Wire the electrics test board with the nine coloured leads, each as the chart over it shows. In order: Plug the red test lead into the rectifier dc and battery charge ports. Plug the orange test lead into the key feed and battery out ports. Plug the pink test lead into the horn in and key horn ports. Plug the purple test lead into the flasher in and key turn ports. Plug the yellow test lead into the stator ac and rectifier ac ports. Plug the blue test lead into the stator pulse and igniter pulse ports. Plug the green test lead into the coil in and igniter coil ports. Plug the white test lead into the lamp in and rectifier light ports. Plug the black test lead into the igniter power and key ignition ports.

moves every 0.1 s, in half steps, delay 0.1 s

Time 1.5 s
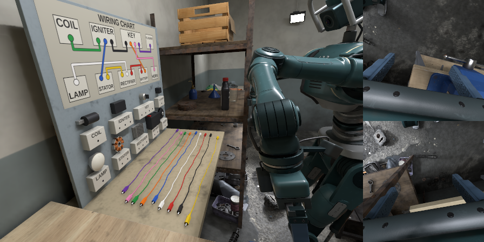C519 R597585489500600500467500406110e630538556 L550577316521597487475492404110e563507393

L516458486480488476500e497542516
L514456490478488476500e499540516
L513452496474488475500e497544516
L510446502470486473500e501548516
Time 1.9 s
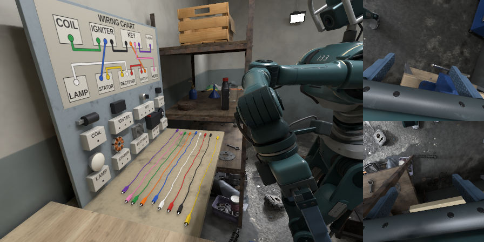C519 R597585489500600500467500406110e631538556 L554568313539589475480482404110e562515396

L507444509466484472500e505556519
L502442514464486472500e507556517
L498442522460488473500e508558515
L496440526456488472500e512558514
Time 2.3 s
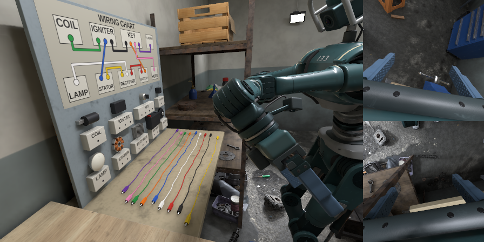C519 R597585489500600500467500406110e630538556 L555556315558571461485462409110e563526400

L493440531454492472500e513560510
L489438533452496474500e515560507
L482438534450500473500e516560501
L478436535450504471500e517558495
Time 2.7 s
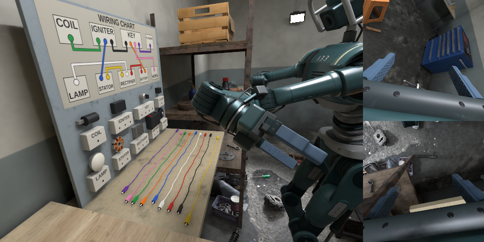C519 R597585489500600500467500406110e631538556 L553541322573538443479434428110e567542402

L476434537452508470500e517554493
L471434540453510468500e520552487
L464436545451512466500e521552481
L459438552452514462500e524552478
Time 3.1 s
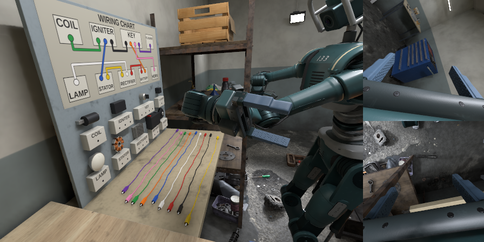C519 R597585489499600500467500406110e630538556 L547527330573499432458420457110e571553400

L457444562452514460500e526552476
L456450572450512457500e527550470
L456458580448508457500e529548462
L457464586446506457500e532546455
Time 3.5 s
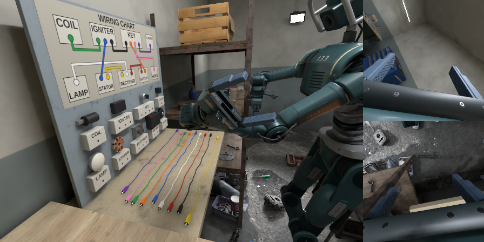C519 R597585489500600500467500406110e630538556 L538516345559453434432427490110e577563394

L463470591442502456500e533544445
L466474594438500457500e536538431
L470478596432498458500e539530413
L471480601424498459500e540518395
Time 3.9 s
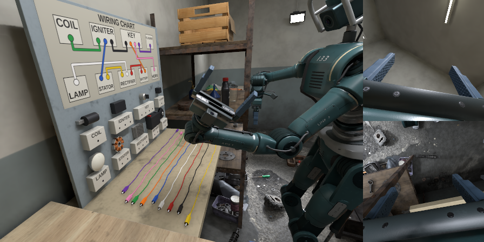C519 R597585489499600500467500406110e631538556 L529510365537415463413454518110e584571380

L475486601419500460500e539504385
L478494598419506462500e538488383
L478502594421510463500e533470384
L479514590424512459500e533456388
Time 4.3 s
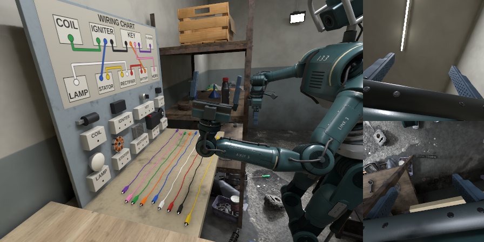C519 R597585489500600500467500406110e631538556 L525509383513401510406491533110e591572362

L482530586426514455500e534444394
L489550581427512453500e532434402
L494572574429508450500e533424408
L500594563430504448500
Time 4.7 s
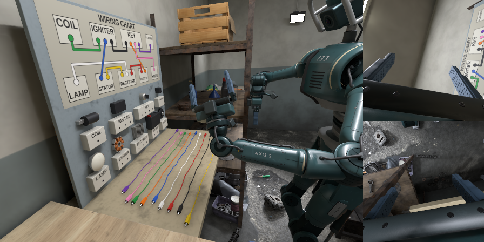C519 R597585489500600500467500406110e631538556 L521516402487421560414539533110e597561340

L510616548430500446500
L520632528430496448500
L531646507432492448500
L541652483432488448500
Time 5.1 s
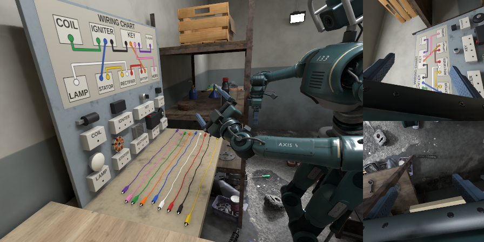C519 R597585489500600500467500406110e631538556 L524544412463477590442581497110e606538322

L554654458432482448500
L562646433431478452500
L568634410430472458500e522386489
L556606392435464467500e523402498
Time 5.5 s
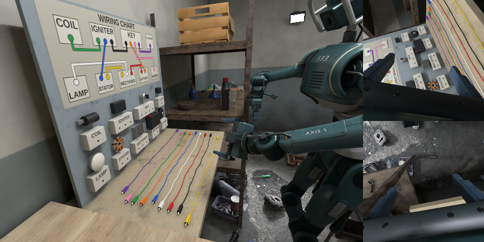C519 R597585489500600500467500406110e630538556 L533572404453530583473585455110e610520318

L529564387442458480500e524426500
L500530399453458490500e525458498
L472494424467460503500e521490495
L464484445477466504500e515512492
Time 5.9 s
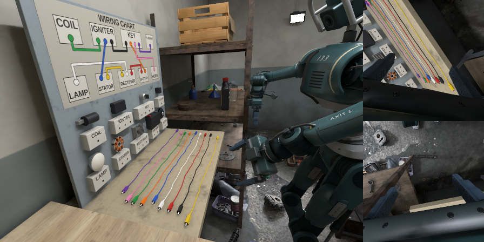C519 R597585489500600500467500406110e631538556 L540588380441568543508558419110e617504317

L464478462483472503500e509520493
L468478472486476502500e505530495
L475480480486480498500e503530494
L483480483487484496500e498526498
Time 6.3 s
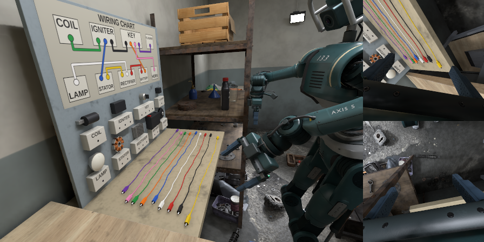C519 R597585489500600500467500406110e631538556 L533584372433570524522549416110e618508316

L490482486487486494500e496522497
L495484491489488492500e496524497
L501482496489490490500e491518503
L505484497488492488500e488518502
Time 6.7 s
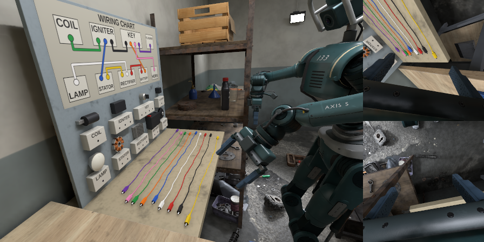C519 R597585489499600500467500406110e631538556 L531580369434575510533540415110e618513315

L510484500488496486500e488518500
L512482502488498486500e489514502
L514482502488500486500e485510504
L515482505488502484500e483508503
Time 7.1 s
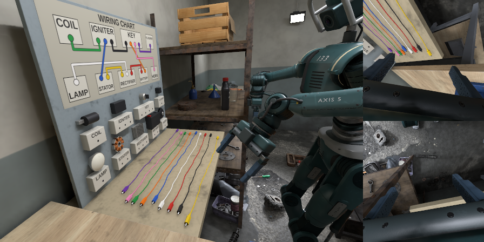C519 R597585489500600500467500406110e630538556 L533576369443582500540527413110e615517316

L517480505490502484500e485506504
L519480505490504486500e485506504
L519480505490506486500
L522480504488506486500
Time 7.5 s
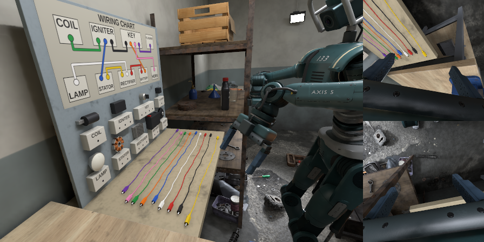C519 R597585489500600500467500406110e630538556 L537572370451587495541518410110e613518317

L522480504488506486500
L522480504490508486500
L522480502490508486500
L520478501492508487500
